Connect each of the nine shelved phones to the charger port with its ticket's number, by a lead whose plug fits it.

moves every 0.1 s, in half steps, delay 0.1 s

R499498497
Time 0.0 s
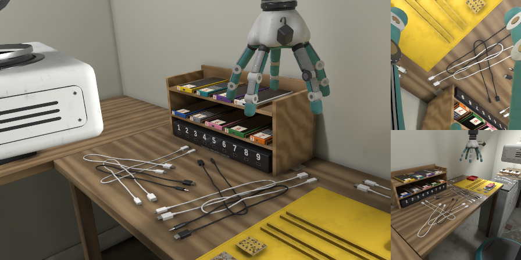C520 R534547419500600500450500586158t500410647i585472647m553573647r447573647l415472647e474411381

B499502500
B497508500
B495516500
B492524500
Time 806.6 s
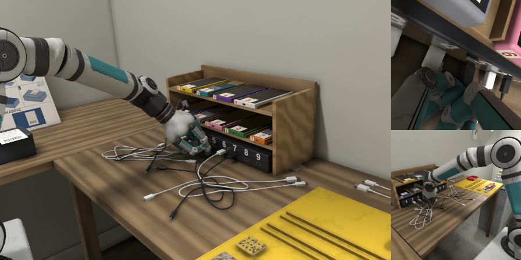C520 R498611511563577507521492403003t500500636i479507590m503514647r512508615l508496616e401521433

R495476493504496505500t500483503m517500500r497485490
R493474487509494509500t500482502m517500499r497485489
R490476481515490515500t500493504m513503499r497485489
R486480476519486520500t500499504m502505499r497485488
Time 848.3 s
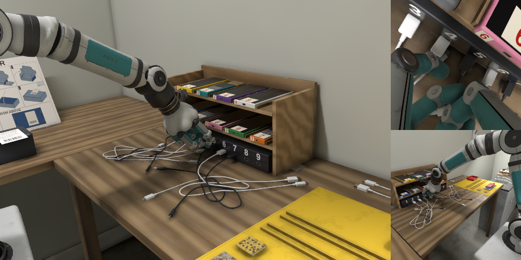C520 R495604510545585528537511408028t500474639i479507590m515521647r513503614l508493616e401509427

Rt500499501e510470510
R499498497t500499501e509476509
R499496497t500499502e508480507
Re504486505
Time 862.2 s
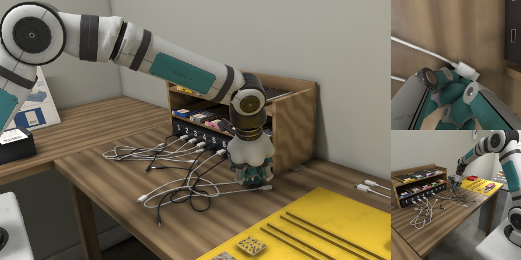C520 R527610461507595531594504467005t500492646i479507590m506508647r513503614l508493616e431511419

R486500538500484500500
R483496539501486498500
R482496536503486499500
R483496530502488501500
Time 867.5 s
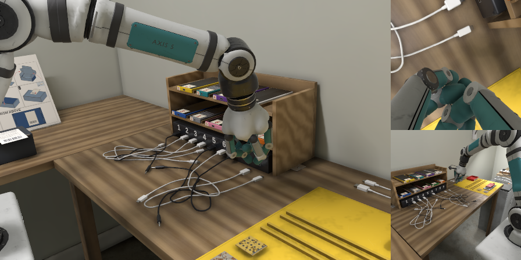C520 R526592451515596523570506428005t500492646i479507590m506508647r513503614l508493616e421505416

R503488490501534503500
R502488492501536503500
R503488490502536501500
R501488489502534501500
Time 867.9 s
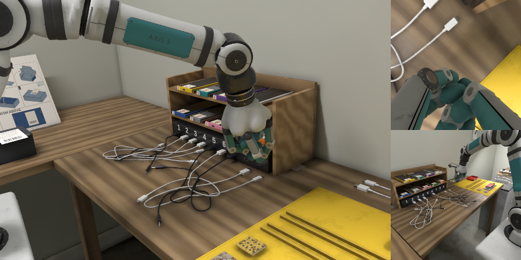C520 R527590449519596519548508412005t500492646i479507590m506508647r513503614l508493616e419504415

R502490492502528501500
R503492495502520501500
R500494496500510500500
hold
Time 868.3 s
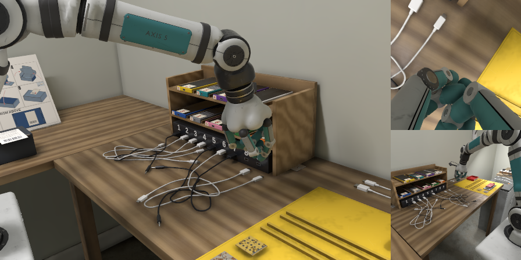C520 R528588448522596516530509405005t500492646i479507590m506508647r513503614l508493616e417503415

hold
hold
Rt500503489i533489550m498497486r487502516l469496529
Rt500497490i595469561m501501490r487505515l402475529
Rt500493491i630458533m503504490r486509513l389471514
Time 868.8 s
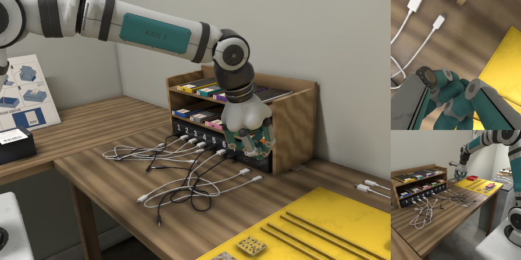C520 R528588448522596516530509405010t500483645i492500625m506511641r508507626l496491635e417503415

Rt500500488i618464506m504503492r487509506l400473501
Rt500493495m505504494r488513507l449488477
Rt500490497m505505495r489513505
Rt500489499i509497492m506508498r490511502l488498491
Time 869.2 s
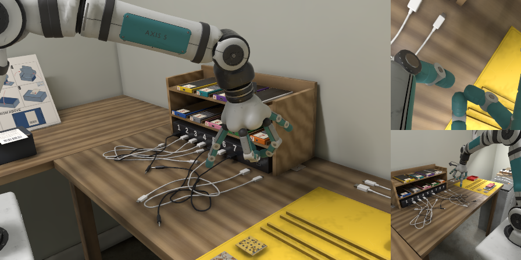C520 R528588448522596516530509405018t500483634i606465634m511515634r495515631l395465635e417503415

Rt500489500i505498496m506509500r490508501
hold
Rt500496500
Rm501501500r497501500
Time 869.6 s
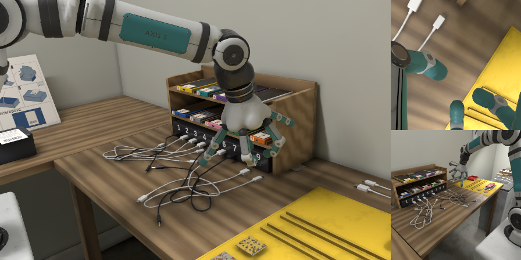C520 R528588448522596516530509405043t500470633i613463629m517524633r484524633l387463629e417503415

hold
hold
Ri499500500r504495504l501500501
Ri487504511r504495504l514504511
Ri484506512l515505512
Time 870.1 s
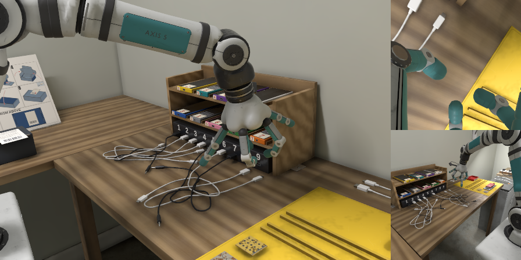C520 R528588448522596516530509405042t500470633i612463630m517524633r484522635l387463629e417503415

Ri479507514r499501505l521507514
Ri478507512r498503505l522507512
Ri477507510r497504506l523507511
Ri477508508r497504505l523508508
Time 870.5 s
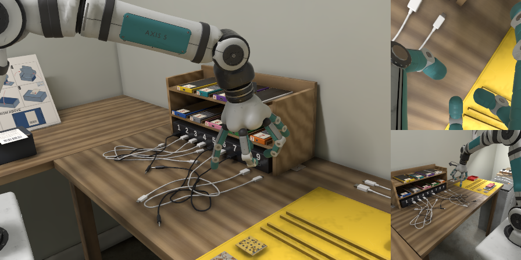C520 R528588448522596516530509405042t500470633i588471646m517524633r484522641l412471646e417503415

Ri476508506r496505505l524508506
Ri476508504l524508504
Ri476508502l522507502
Ri476508500l517506500
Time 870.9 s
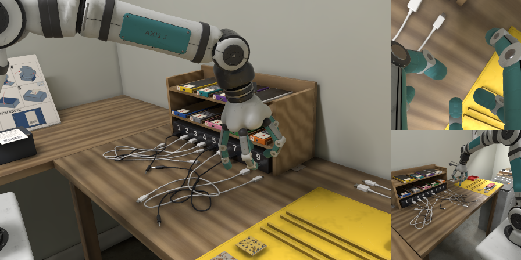C520 R528588448522596516530509405046t500471633i556482654m517524633r480528647l443482654e417503415

Ri476508498l512504499
Ri477508496l509503498
Ri477507494l508502497
Ri478507492l507502497
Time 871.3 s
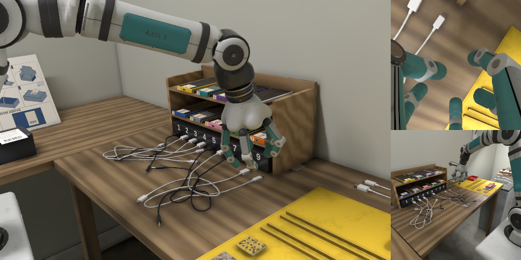C520 R528588448522596516530509405047t500470633i528491650m517524633r480528647l457486652e417503415

Ri479507490l507502497
Ri480507489l507502496
Ri481506487
Ri482506486
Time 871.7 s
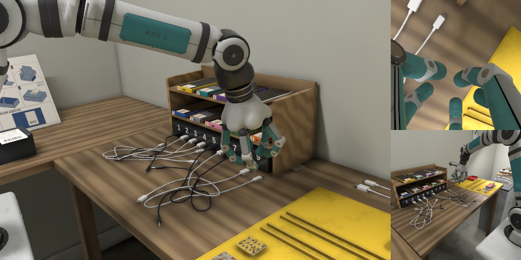C520 R528588448522596516530509405047t500470633i506498640m517524633r480528647l465488648e417503415

Ri483505484
Ri485505483
Ri487504482
Ri491503485
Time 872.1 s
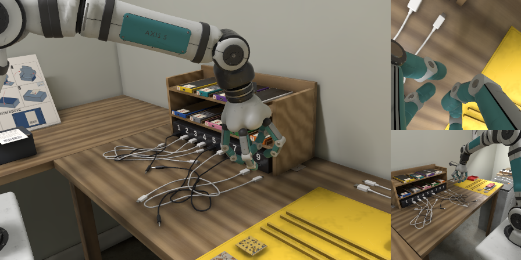C520 R528588448522596516530509405047t500470633i484505618m517524633r480528647l467489647e417503415

Ri495502488
Ri498501490
Ri499500492
Ri500500492
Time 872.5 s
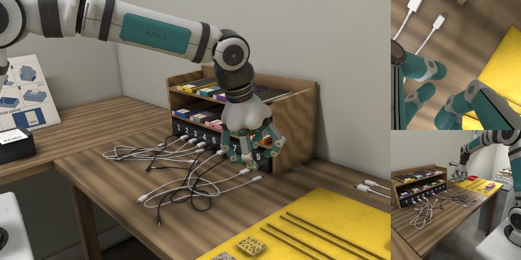C520 R528588448522596516530509405047t500470633i479507606m517524633r480528647l467489647e417503415

Ri500500492
Ri501500492
Ri501500493
hold
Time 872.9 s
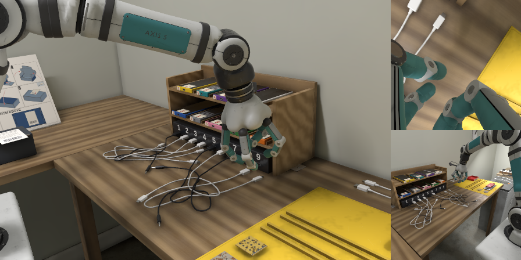C520 R528588448522596516530509405047t500470633i480507596m517524633r480528647l467489647e417503415

hold
Rr506491500l510504500
Rr506492502l510503502
Rr513483491l520507491
Rr513483490l520507490
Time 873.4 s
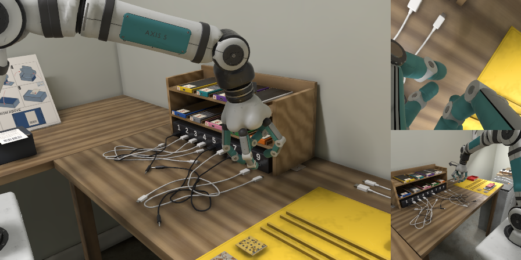C520 R528588448522596516530509405042t500470633i480507593m517524633r484521648l474492648e417503415

Rr512483489l520507489
Rr511485487l518506487
Rr510485486l517506486
Rr508485485l516507485
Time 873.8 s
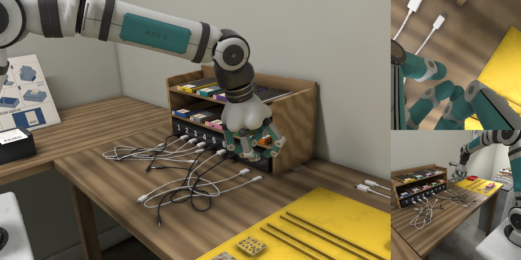C520 R528588448522596516530509405028t500470633i480507593m517524633r498507637l494496637e417503415

Rr505484484l514509484
Rr504484484l513511484
Rr502484484l512512484
Rr501484484l511513483
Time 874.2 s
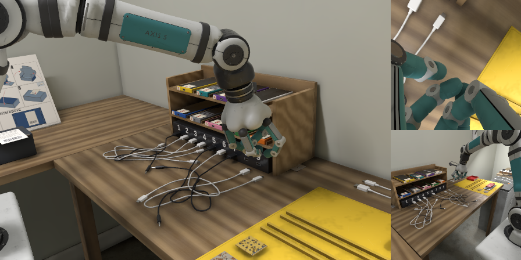C520 R528588448522596516530509405030t500470633i480507593m517524633r510502627l506493627e417503415

R497500501r500483483l510513483
R494508510504500497500r499483483l510513483
R491516525505500496500r499483483l509514483
R487524541506500494500r498484483l509514483
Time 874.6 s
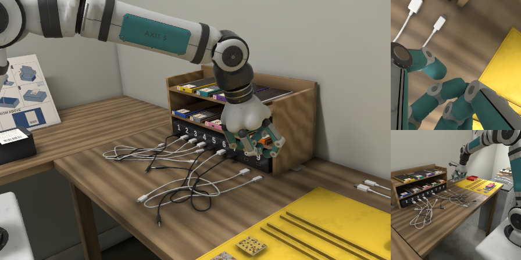C520 R527589449523596517530510405032t500470633i480507593m517524633r513501622l509492623e417503415

R482532552508500493500r498484483l508514483
R481536556511500492500r498484483l508514483
R481536556512500491500r497484483l508515483
R479536555512500491500r497484483l507515483
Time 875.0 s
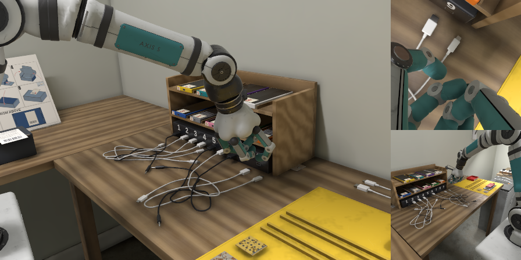C520 R524596460527593523531514406033t500470633i480507593m517524633r514500619l510491620e415502417

R480534553511500492500r497484483
R486528542508500493500l507515483
R490520531506500497500r497484483
R494510515504500497500
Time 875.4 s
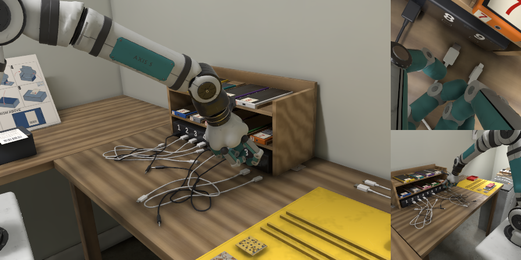C520 R520603472533590529531519407034t500470633i480507593m517524633r515500617l511491618e414502420

hold
Rl507514483
hold
Rr498487488l506512488
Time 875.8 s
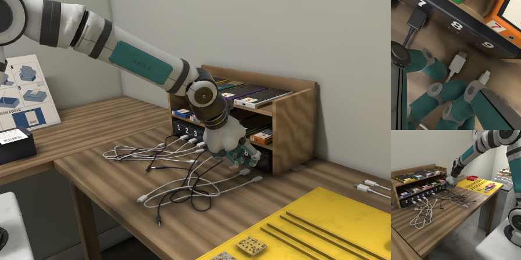C520 R520605474534589531532520407034t500470633i480507592m517524633r515500617l511491617e414503420

R498498499r497487488l506512488
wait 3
Rm496494502
hold
Rm492489492
Rm492489491
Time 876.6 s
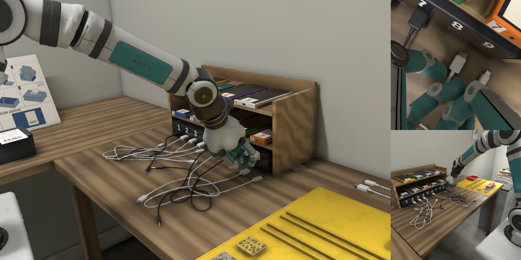C520 R520605474534589531532520407030t500470633i480507592m514519635r515500617l511491617e414503420

Rm492490491
Rm493490490r497488487
Rm493490490
Rm492491490l505512488
Rm492491490l505512488
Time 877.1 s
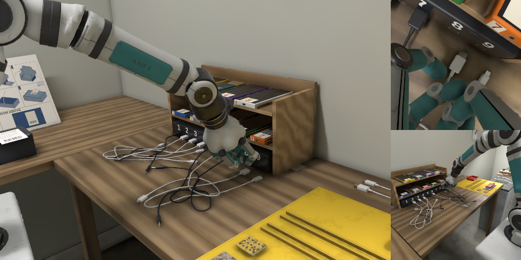C520 R520605474534589531532520407024t500470633i479507591m510512629r515500615l511490616e414503420

Rm492491490l505512488
Rr497488488l505512488
Rm492491490
R499500497m496496496r499495495l503505495
R503508502
R508520507
R511532509502500501500m496496496l502505495
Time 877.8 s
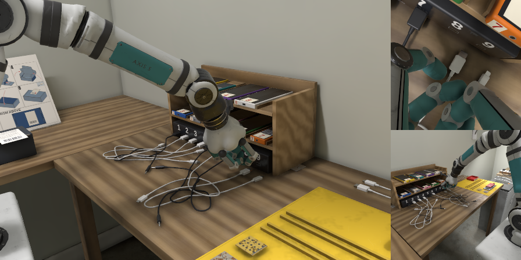C520 R520606474534589531532520407024t500470633i479507591m509511630r515500615l511490616e416503421

R511536509
R510530506
R505520503
R500512500
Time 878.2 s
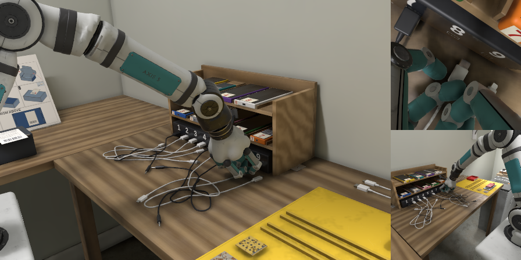C520 R523613476533589531531521407023t500470633i479507591m509511630r515500615l510489616e420506423

R500506500
hold
hold
hold
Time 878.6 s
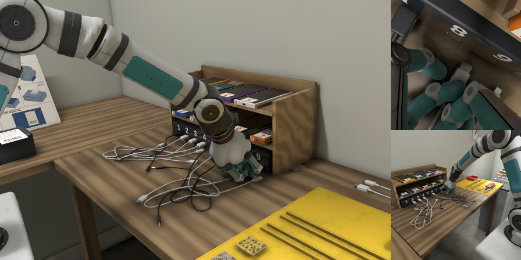C520 R523615477533589531532521407023t500470633i479507591m509511630r515500615l510489616e421506424

Rt500505502
Rt500503504
Rt500503504
Rt500506500
R499502497t500510496
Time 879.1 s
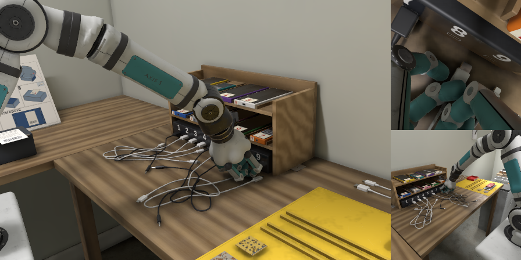C520 R523615477533589532532521407020t500475636i479507591m509511630r515500615l510489616e421506424

hold
Rt500509495
Rt500507496
hold
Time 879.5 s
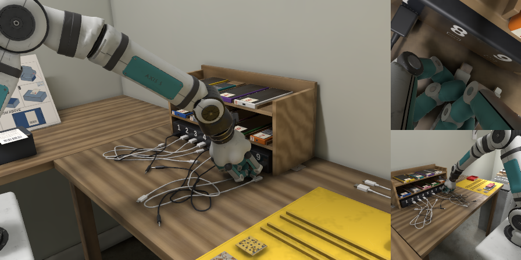C520 R523615477533589531532521407015t500483632i479507591m509511630r515500615l510490616e421506424

Rm496496496
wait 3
R499502497
hold
R499504497
hold
R499502497
R499492497m496496496
R499482497
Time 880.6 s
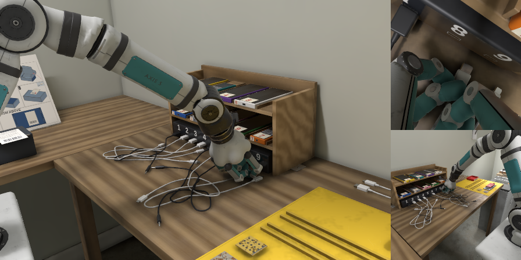C520 R523615477533589531532521407015t500484632i479507591m509512631r515500615l510490616e421506423

R501474498
R498474499t500505497
R498482499
Rr499494495
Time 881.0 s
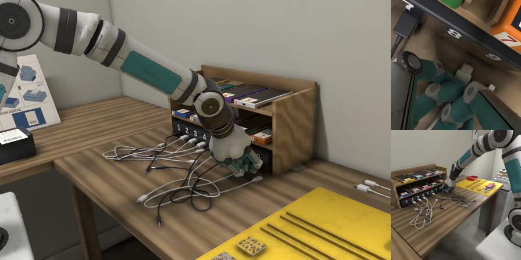C520 R523610476533589531532521407014t500484632i479507590m509512631r515500615l510490616e419505423

hold
hold
hold
R499496477498512499500
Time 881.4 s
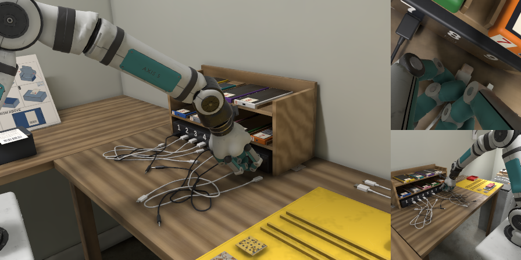C520 R523610477533589531532521407014t500484633i479507590m509513631r514500615l510490616e419505423

R500494454498524499500
R499492444498528499500
R499494449498526499500m497496496
R499496470498516499500
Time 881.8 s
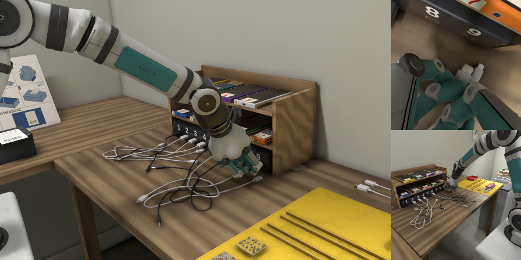C520 R523609469538589525518520404014t500484633i479507590m509513631r514500615l510490616e417503421

hold
hold
hold
R508500502500498500500
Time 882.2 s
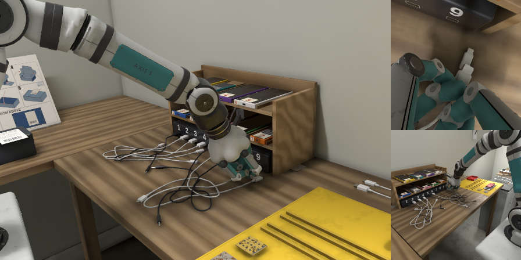C520 R523609465540589522511519402014t500485633i479507591m509513631r514500615l510490616e415503420

R518502505502496501500
R524506506503494502500
R524508506503494502500
R514510503
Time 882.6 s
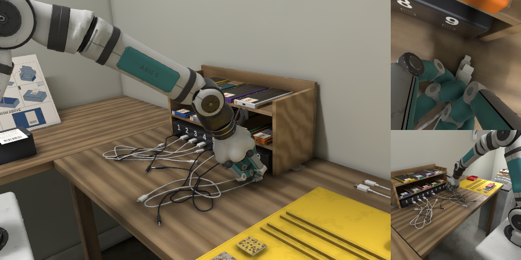C520 R527610466538589524514520403014t500485632i479507590m509513631r514500615l510490616e420505421

R504508500
R500506500
R498504499
R498502499
